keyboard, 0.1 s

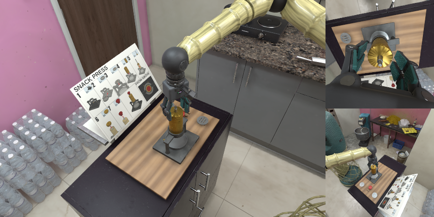R 18 645 606, 0 100 -1, -88 0 -48, 69. Camera 901, -4 72 69, 100 5 0

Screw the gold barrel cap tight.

> q6 x23
